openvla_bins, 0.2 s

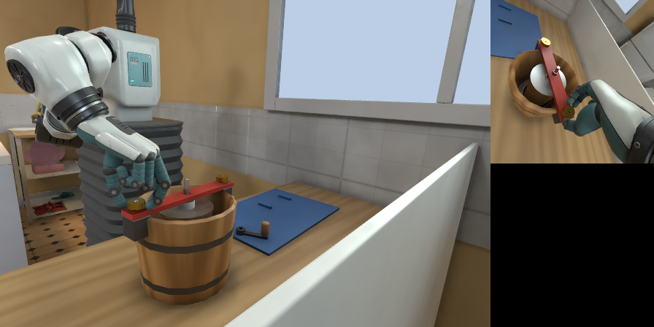R -177 59 441, -5 97 23, 99 2 13, 31, tips 15 24 124, 24 70 125, 6 70 126, -10 40 66, -21 39 60. Base. Camera 366, 4 -97 -23

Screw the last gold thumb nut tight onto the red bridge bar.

128 129 128 130 80 116 83 128 128 128 128 128 128 128 128 128 128 128 128 128 128 128 128 128 128
